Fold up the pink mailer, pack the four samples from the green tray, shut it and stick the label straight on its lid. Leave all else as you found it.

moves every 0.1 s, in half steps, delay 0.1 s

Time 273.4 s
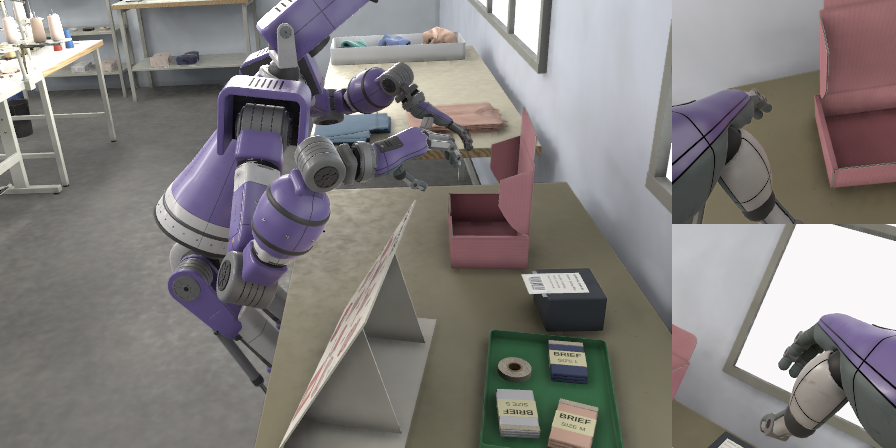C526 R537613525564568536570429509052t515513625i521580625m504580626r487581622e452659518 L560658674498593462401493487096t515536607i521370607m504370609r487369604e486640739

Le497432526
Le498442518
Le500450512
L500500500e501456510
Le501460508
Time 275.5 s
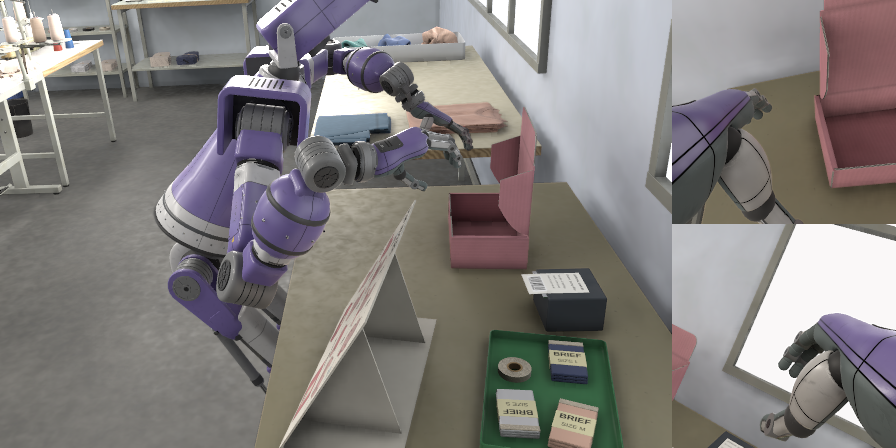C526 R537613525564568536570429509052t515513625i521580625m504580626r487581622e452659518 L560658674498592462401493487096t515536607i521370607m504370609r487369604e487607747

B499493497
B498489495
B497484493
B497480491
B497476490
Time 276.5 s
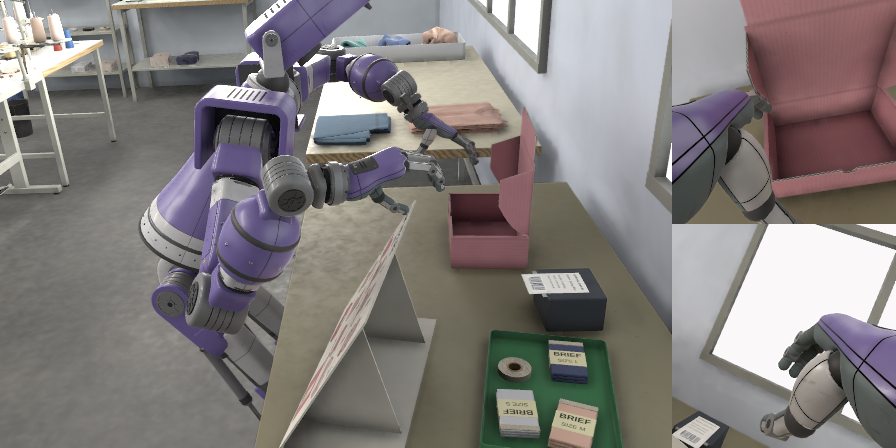C526 R526613499566568532571429505052t515513625i521580625m504580626r487581622e442659499 L558658646496592462401493493096t515536607i521370607m504370609r487369604e490607725

B494462483
B494461483
B494462483
B494461483
B494462483
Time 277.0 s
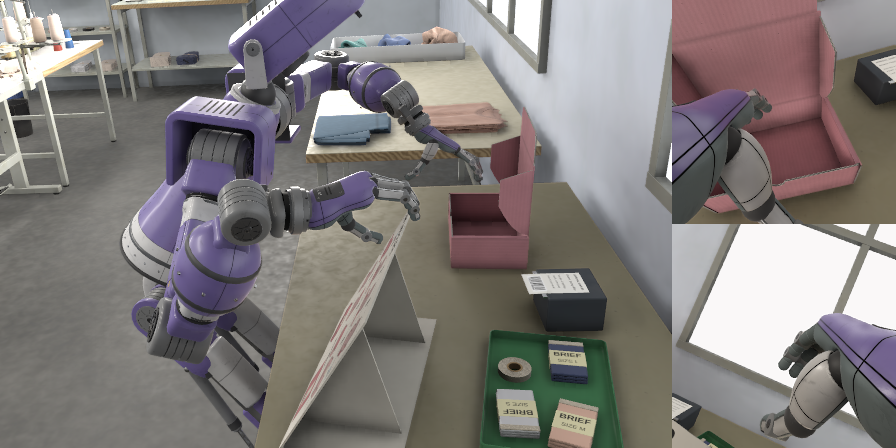C526 R514613474568568528571429500052t515513625i521580625m504580626r487581622e430659480 L555658619494592462400493499096t515536607i521370607m504370609r487369604e492607703

B494463484
B495465485
B495468486
B496471487
B496474488
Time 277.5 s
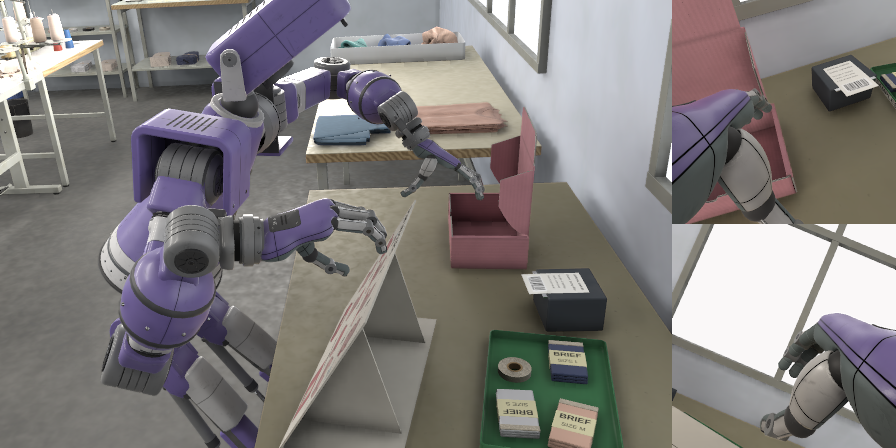C526 R501613452569568524571429496052t515513625i521580625m504580626r487581622e417659462 L550658594491592463400493505096t515536607i521370607m504370609r487369604e492607680

B497477490
B497481492
B498485493
B498489495
B499493497
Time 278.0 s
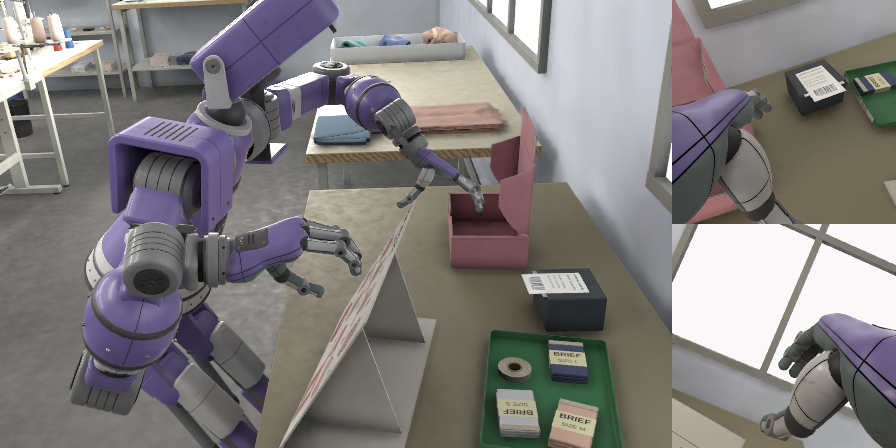C526 R493613439570568521571429494052t515513625i521580625m504580626r487581622e409659451 L547658580490592463401493508096t515536607i521370607m504370609r487369604e492607667

B501497497
B507495488
B517488472
B528480454
B536474442
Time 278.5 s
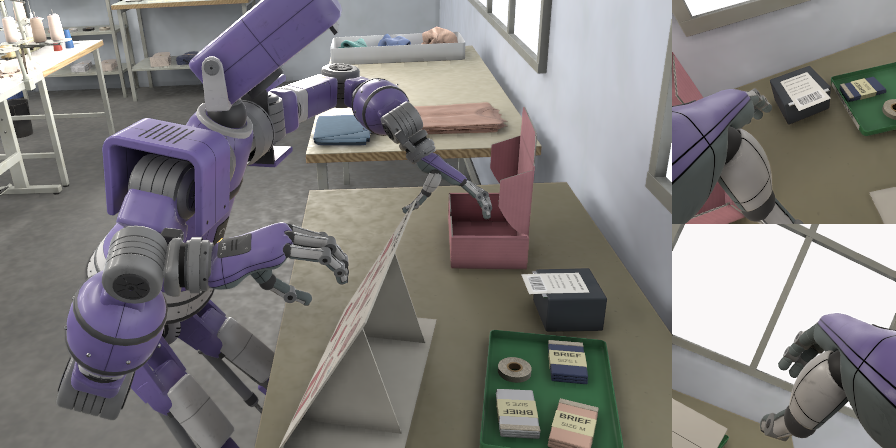C526 R489612431571568517570429490052t515513625i521580625m504580626r487581622e406659447 L551658568488592463401493514096t515536607i521370607m504370609r487369604e498607660

L503502494 B538472439
B536474441
B529478450
B519485466
B508494486
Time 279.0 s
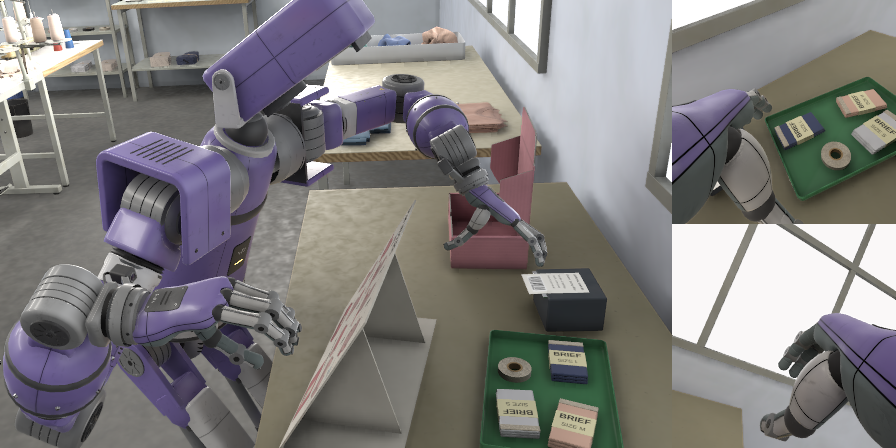C526 R476613401573568503567430476052t515513625i521580625m504580626r487581622e397659435 L564659522481592467406492534096t515536607i521370607m504370609r487369604e531607624

hold
hold
hold
hold
hold
